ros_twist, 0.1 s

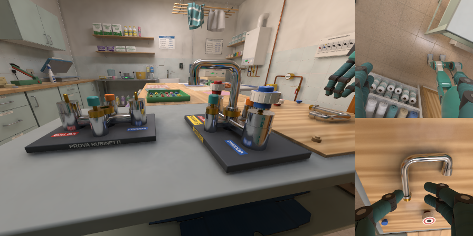R 273 -709 952, 22 -3 -98, 33 94 4, 33, tips 0 -25 146, 12 24 147, -12 24 147. L 301 380 1116, 0 0 -100, 0 -100 0, 126, tips 0 75 145, 12 -74 147, -12 -74 147. Base. Head -30 20. Camera 184 -47 1011, 81 -47 -34, -50 -87 0

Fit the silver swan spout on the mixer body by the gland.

right_twist: {linear: {x: -0.013, y: -0.020, z: -0.014}, angular: {x: -0.01, y: -0.09, z: -0.06}}
right_gripper: {position: 0.032}
right_thumb: {thumb_x: 0.000, thumb_y: 0.000, thumb_z: 0.000}
right_index: {index_x: 0.000, index_y: 0.000, index_z: 0.000}
right_middle: {middle_x: 0.000, middle_y: 0.000, middle_z: 0.000}
left_twist: {linear: {x: 0.000, y: 0.000, z: 0.000}, angular: {x: 0.00, y: 0.00, z: 0.00}}
left_gripper: {position: 0.126}
left_thumb: {thumb_x: 0.000, thumb_y: 0.000, thumb_z: 0.000}
left_index: {index_x: 0.000, index_y: 0.000, index_z: 0.000}
left_middle: {middle_x: 0.000, middle_y: 0.000, middle_z: 0.000}
cmd_vel: {linear: {x: 0.000, y: 0.000}, angular: {z: 0.00}}
head: {pan: 0.00, tilt: 0.00}
